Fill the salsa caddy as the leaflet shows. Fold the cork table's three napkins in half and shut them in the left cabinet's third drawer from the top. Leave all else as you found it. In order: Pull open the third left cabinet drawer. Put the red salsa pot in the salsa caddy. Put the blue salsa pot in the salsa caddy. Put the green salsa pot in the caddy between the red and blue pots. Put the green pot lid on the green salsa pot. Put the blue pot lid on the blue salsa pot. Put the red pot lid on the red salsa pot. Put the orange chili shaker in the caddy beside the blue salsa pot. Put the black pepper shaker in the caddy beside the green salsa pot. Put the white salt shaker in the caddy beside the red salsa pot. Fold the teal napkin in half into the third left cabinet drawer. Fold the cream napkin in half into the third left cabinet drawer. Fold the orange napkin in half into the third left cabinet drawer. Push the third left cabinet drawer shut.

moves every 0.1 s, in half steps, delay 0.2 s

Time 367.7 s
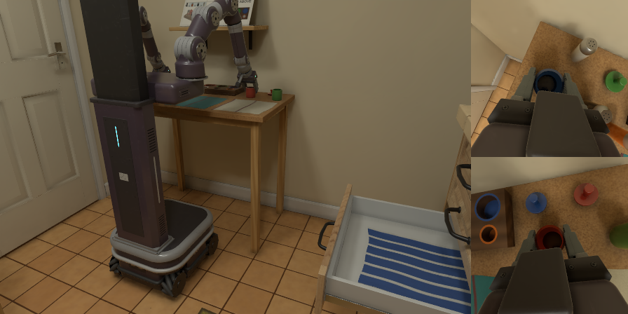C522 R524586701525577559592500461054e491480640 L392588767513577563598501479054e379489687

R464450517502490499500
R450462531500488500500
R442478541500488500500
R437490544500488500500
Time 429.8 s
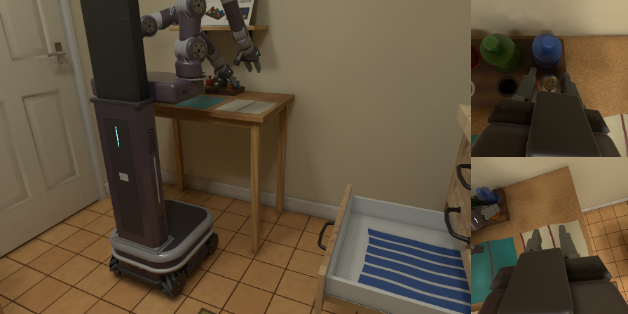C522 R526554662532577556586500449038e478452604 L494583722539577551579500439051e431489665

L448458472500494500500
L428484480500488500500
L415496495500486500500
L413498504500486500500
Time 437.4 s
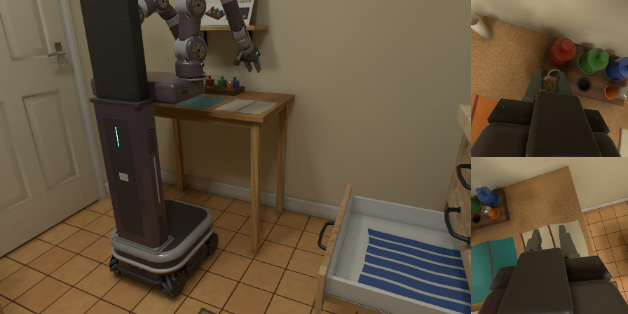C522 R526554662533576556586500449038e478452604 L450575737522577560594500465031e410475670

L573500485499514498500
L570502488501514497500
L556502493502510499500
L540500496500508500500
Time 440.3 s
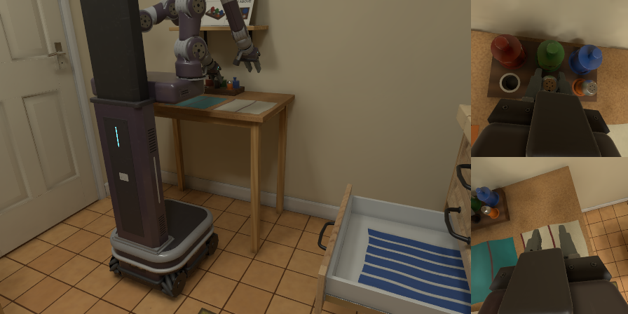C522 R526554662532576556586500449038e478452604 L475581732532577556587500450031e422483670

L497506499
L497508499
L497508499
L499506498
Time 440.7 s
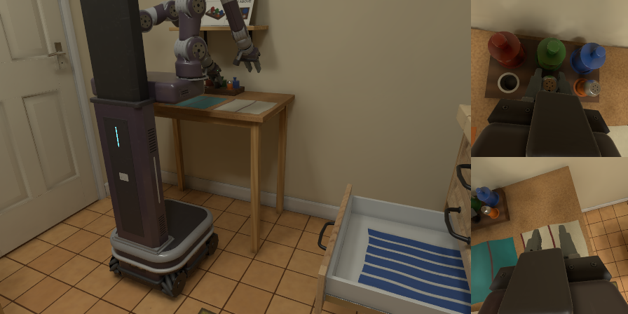C522 R526554662532576556586500449038e478452604 L475583732532577556587500450031e423485670

L499506498
L497508499
L497498499
hold
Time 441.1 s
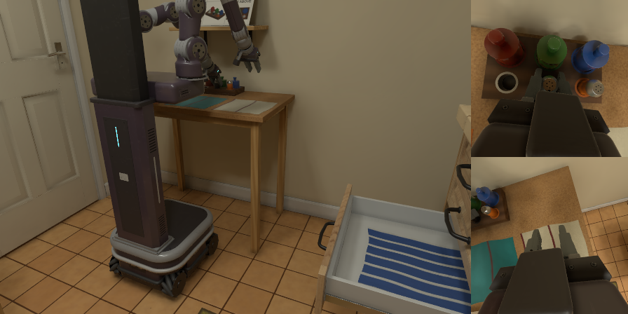C522 R526554662532576556586500449038e478452604 L475585732532577556587500450032e423486671

hold
hold
hold
hold
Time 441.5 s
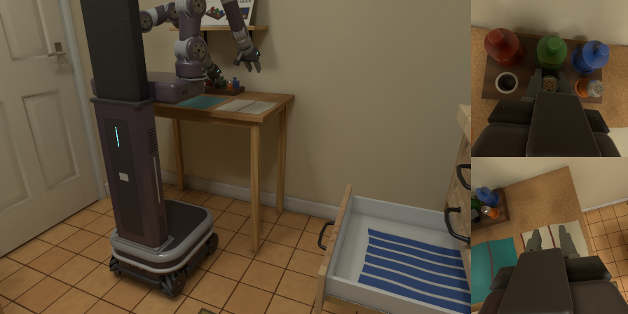C522 R526554662532577556586500449038e478452604 L475585732532577555587500450032e423486671

L497498499500500500520
hold
hold
hold
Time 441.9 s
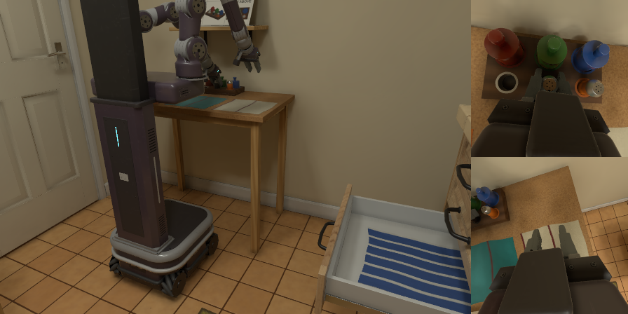C522 R526554662532576556586500449038e478452604 L475585732532577556587500450037e423486671

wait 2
L492482488
L486464476
L479446466
L470440466500496500500
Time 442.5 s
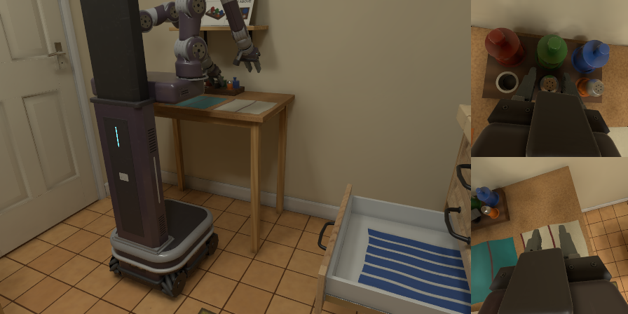C522 R526554662532577556586500449038e478452604 L474584732532577555587500450052e423485670

L452456492500488500500
L433482522500482500500
L421498538500482500500
L417498540500484500500
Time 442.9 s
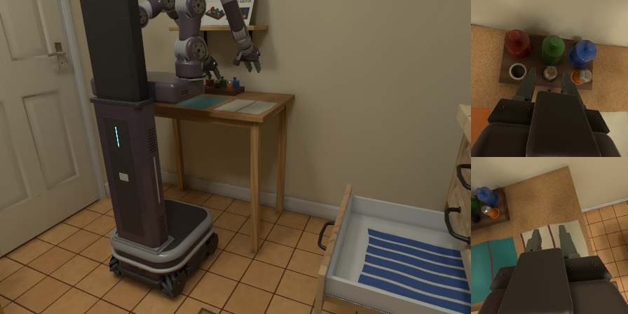C522 R526554661532576556586500449038e478452604 L468573727530576557588500453052e418474665

L415498539500484500500
L415498539500484500500
L416498543500484500500
L419498544500484500500
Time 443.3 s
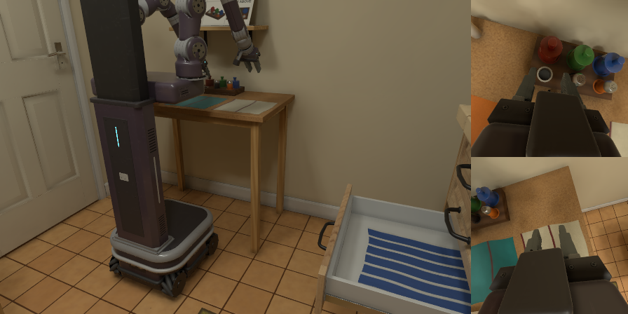C522 R526554662532576556586500450038e478452604 L452573735523576560593499464052e410473669

L420502546501484502500
L424502550503482501503
L430502556502482499500
L435504563500482500500
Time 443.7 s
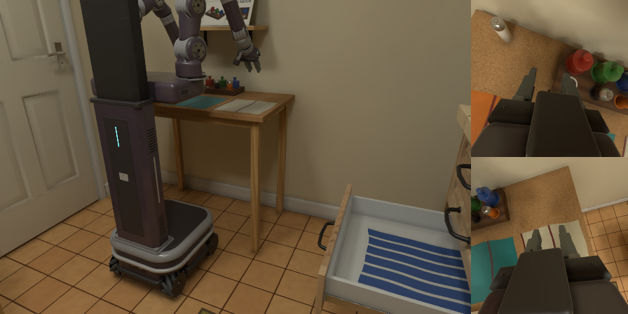C522 R526554662532576556586500450038e478452604 L435573745516577562597499475052e403472673

L439506567500484500500
L445506569501484502500
L447506570501484502500
L452506570500484500500
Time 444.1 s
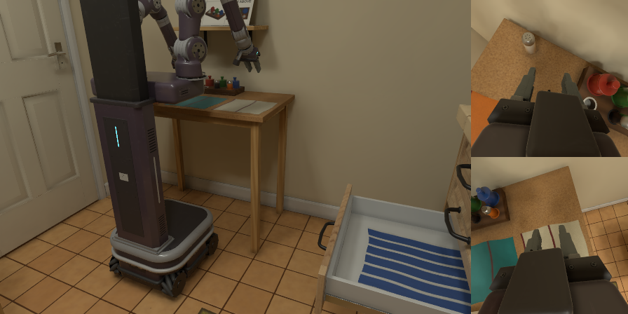C522 R526554662532576556586500450038e478452604 L421574758509576564599499487055e397476681

L464504558502486499500
L475502541502490499500
L487498520
L496498506
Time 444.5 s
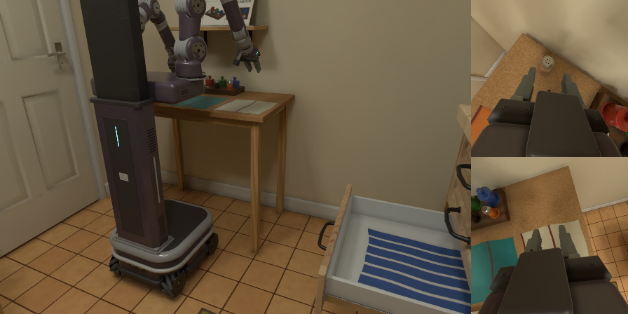C522 R526554662533576556586500449038e478452604 L411576772502577564600499499055e394481689

hold
L501498497
hold
hold
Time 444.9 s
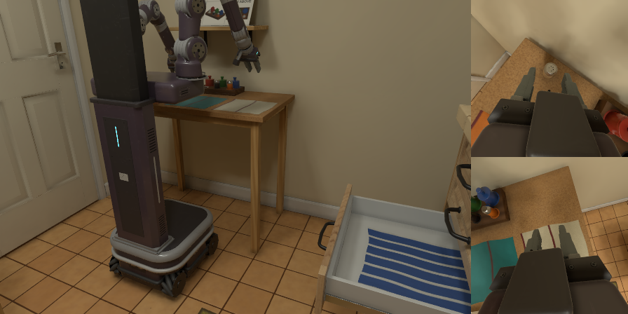C522 R526554662533576556586500449038e478452604 L410576775500576564600499501055e394482691

hold
L501498497
hold
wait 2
L499504503
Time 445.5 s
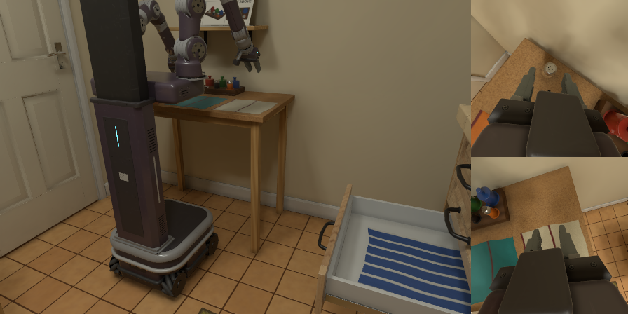C522 R526554662533576556586500449038e478452604 L410576775500576565600499501055e394482691

L500510509
L499518516501500502500
L500522518501500502497
L501524520
L502524521500500500500
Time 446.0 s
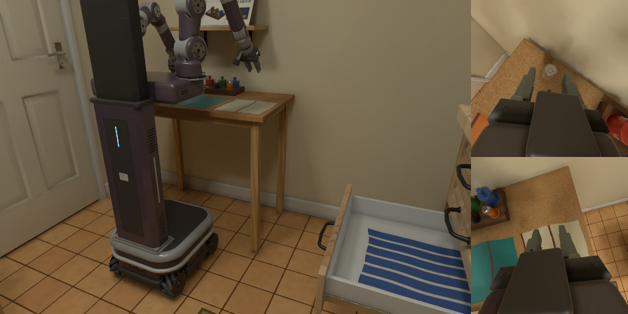C522 R526554662533576556586500449038e478452604 L410579777500576564600500501055e394485692

L502524521
L501522520
L501516515
L501510511
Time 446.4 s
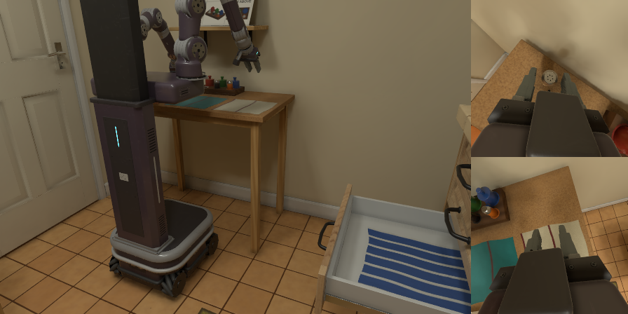C522 R526554662533576556586500449038e478452604 L411584781499577564600500501052e395492696

L500504504
L498500501
hold
hold
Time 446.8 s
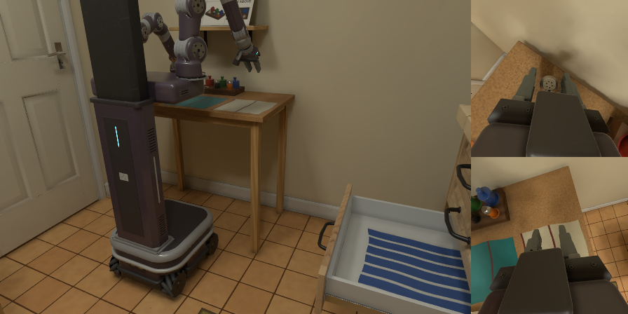C522 R526554662533576556586500449038e478452604 L411587784500577564600500501052e395496697

L499498498500500500496
hold
L498498496500500500496
hold
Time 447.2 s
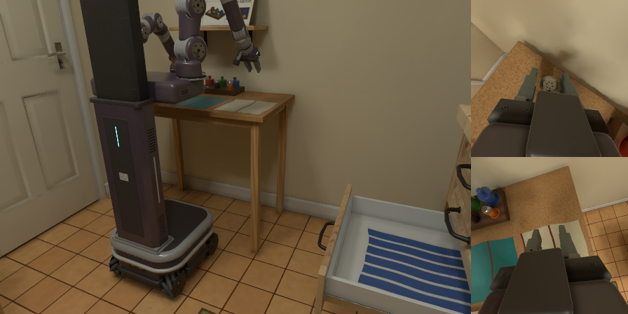C522 R526554662533576556586500449038e478452604 L411588784500577564600500501048e395496698

L499498498500500500496
hold
L501498497500500500496
hold
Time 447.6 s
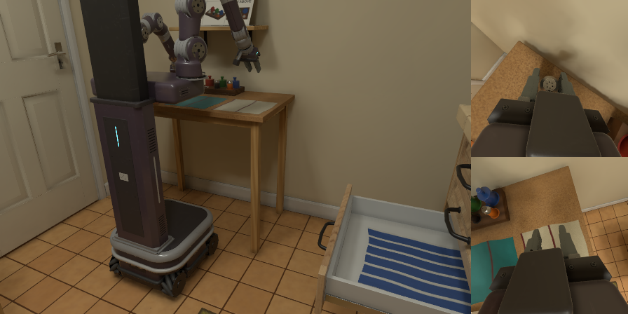C522 R526554662533576556586500449038e478452604 L411588784500577564600500501040e395496698

L499498498500500500496
hold
L498498496500500500496
hold
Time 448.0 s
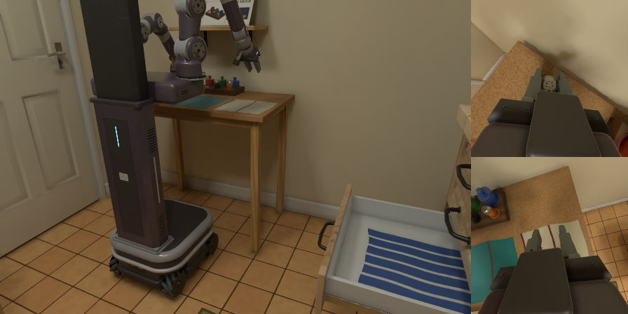C522 R526554662533576556586500449038e478452604 L411588784499577564600500501032e395496698

hold
L499498498
hold
hold
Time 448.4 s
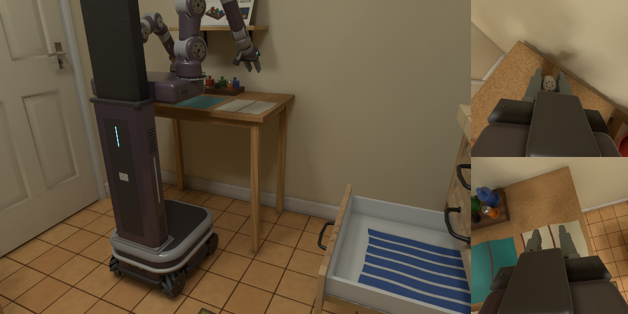C522 R526554662533576556586500449038e478452604 L411588784499577564600500501032e395496697

L498480492502502499500
L500464482502504499500
L509456460502506499500
L518462440500508500500
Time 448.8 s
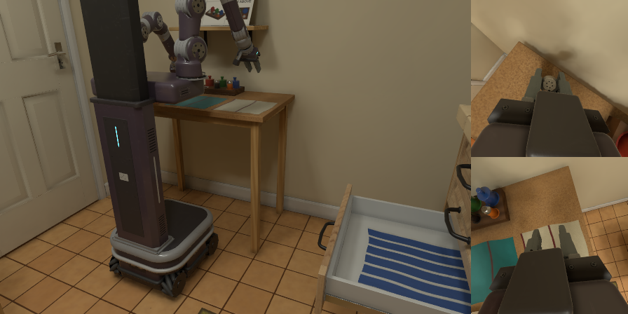C522 R526554662533577556586500449038e478452604 L411585784500576565600500500032e395495697

L528470429500510500500
L534482423498510501500
L539490425498508501500
L543492428500508500500
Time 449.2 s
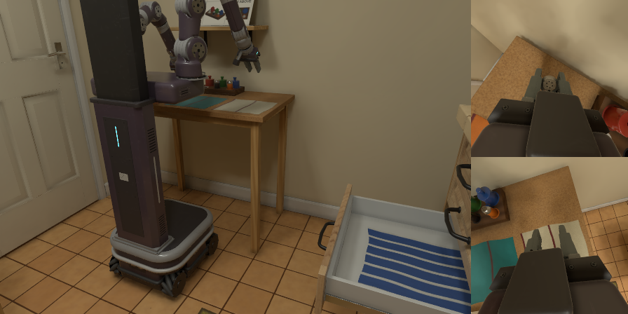C522 R526554662533576556586500449038e478452604 L415578772504576565600500493032e395484691

L549494432500510500500
L555494435500514500500
L560494440497516499500
L561494443497516499500
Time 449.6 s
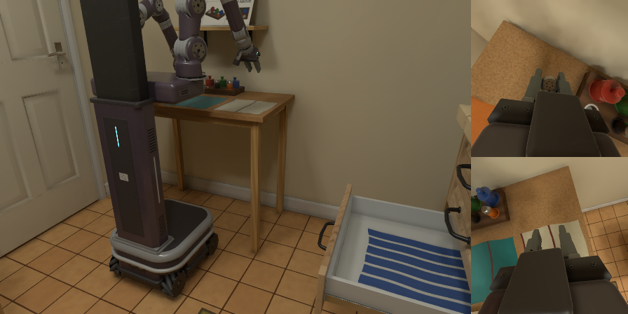C522 R526554662533577556586500449038e478452604 L425576758508576565599501487032e400478683

L566496448500516500500
L569500455500518500500
L576500463500518500500
L577502471500518500500
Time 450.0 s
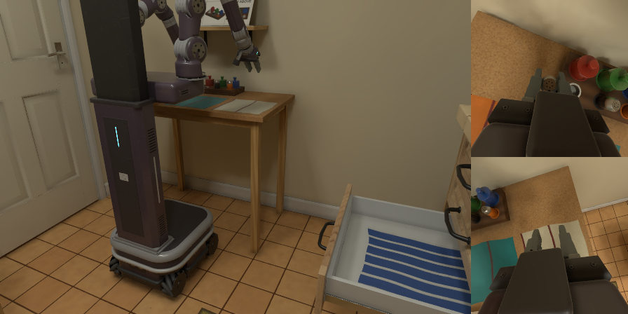C522 R526554662533576556586500449038e478452604 L439576746515576563597501475032e405475676

L562504481500514500500
L542502491499510498500
L521500497
L506498499
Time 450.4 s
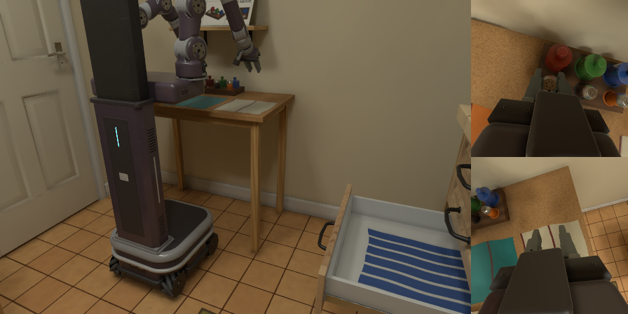C522 R526554662532577556586500449038e478452604 L454577741522577560593501464032e413477674

L499498498
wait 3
L496498500
hold
hold
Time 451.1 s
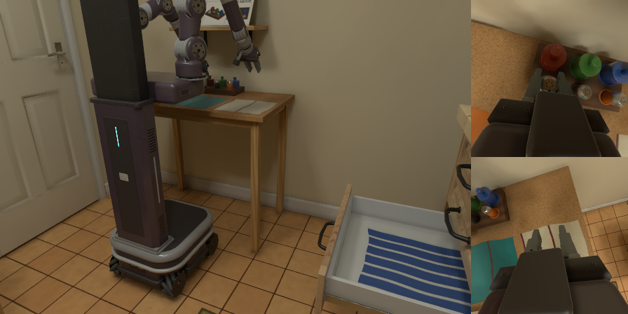C522 R526554662532576556586500449038e478452604 L455577741523576560593500464032e413477674

hold
L497500499
L499502498
L500502500
L500502500
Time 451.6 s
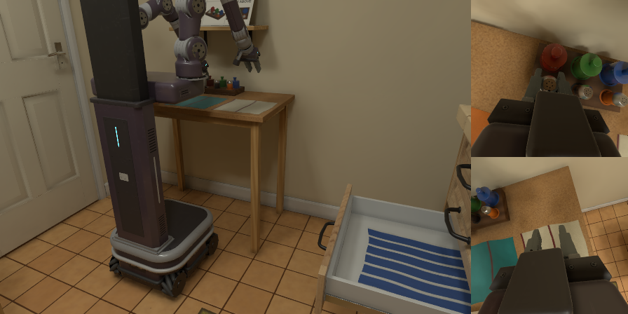C522 R526554662532576556586500449038e478452604 L454577741523577560593500464032e413478674

L500504500
L499506498
L497508499
L497508499
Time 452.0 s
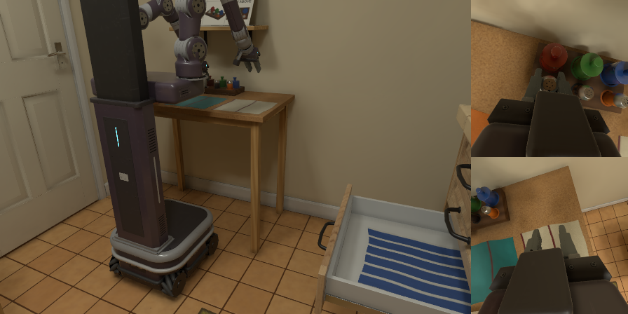C522 R526554662532576556586500449038e478452604 L455578741523577560593500464032e413479674

L497508499
L499508498
L499508498
L497508499
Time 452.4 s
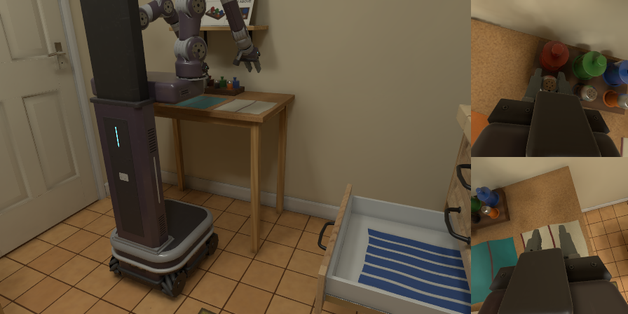C522 R526554662533576556586500449038e478452604 L455580741523577560593500464032e414480675

L497508499
L497508499
L499508498
L499508498
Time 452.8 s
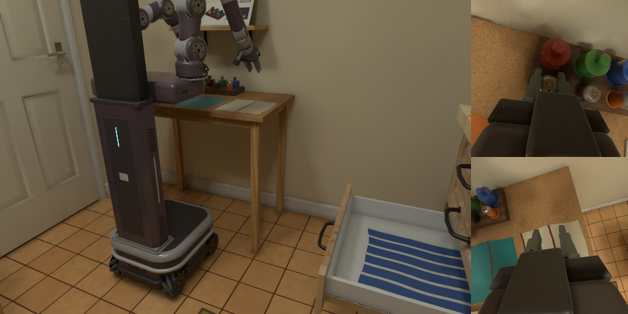C522 R526554662532576556586500449038e478452604 L455583741523577560593500464032e414482675

L497508499
L497508499
L497498499
hold
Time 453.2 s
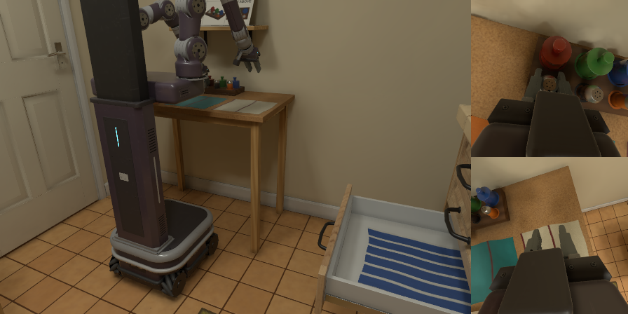C522 R526554661533576556586500449038e478452604 L455584741524576560593500463032e415483676

hold
hold
hold
hold
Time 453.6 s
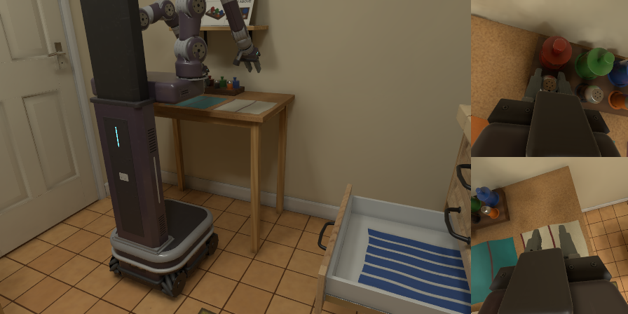C522 R526554662532577556586500449038e478452604 L455584742523577560593500464032e415483676

L497498499500500500521
hold
hold
L499498498
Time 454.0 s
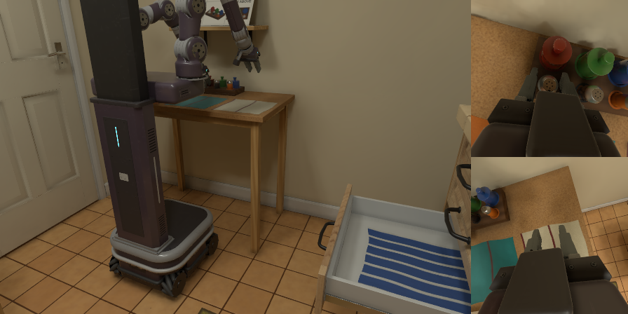C522 R526554662532576556586500449038e478452604 L455584742523577560593500464053e415483676

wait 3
L495482489
L492464479
L486448467
L479440457
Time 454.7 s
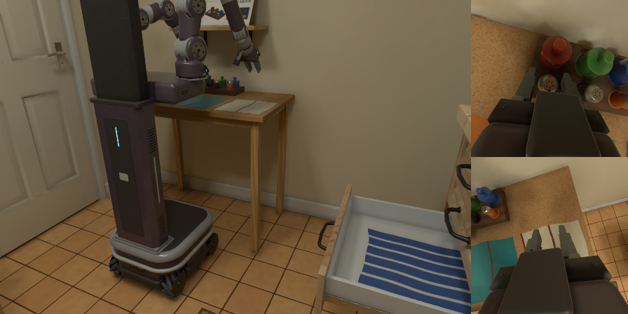C522 R526554662532577556586500449038e478452604 L455583741523577560593500464053e414482675

L469440450
L461448448500498500500
L450454448500496500500
L441458453500494500500
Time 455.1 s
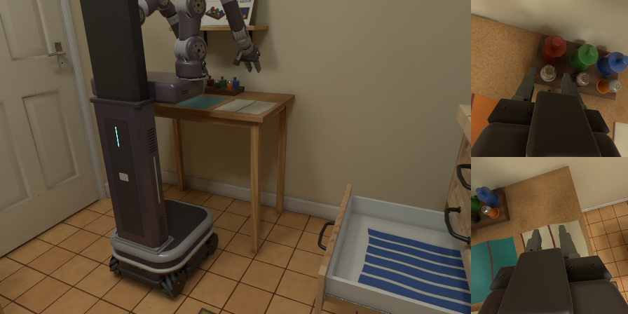C522 R526554661532577556586500449038e478452604 L451572733524576560593500463053e410471667

L433466459498494501500
L428472462498494501503
L424478463
L426484467500496500500
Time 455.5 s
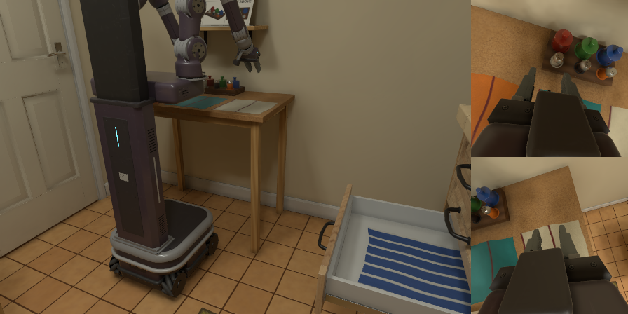C522 R526554662532577556586500449038e478452604 L440563723522576561594500466053e401461658

L439490474
L455494482
L475498490
hold
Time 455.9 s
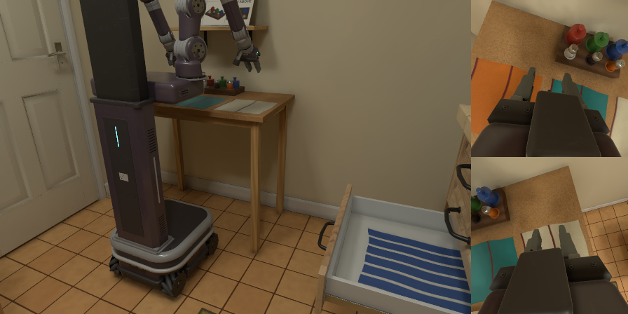C522 R526554662532576556586500449038e479452604 L426559716521576561595500468056e391456651

L497500499500498500500
hold
L499498498500500500500
L510504493496512506500
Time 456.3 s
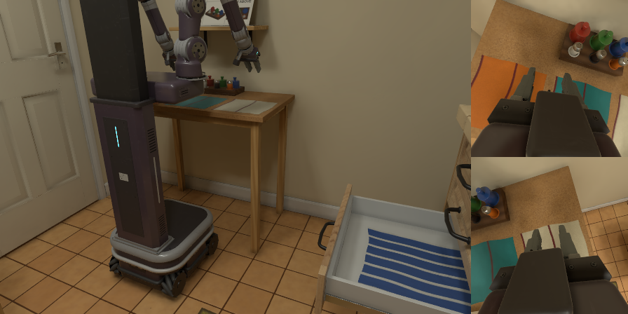C522 R526554662532576556586500449038e478452604 L423559715520576561595500469056e390455650

L532518474492540520500
L554534447484578537500
L559548420476614552500
L542554404472638562500
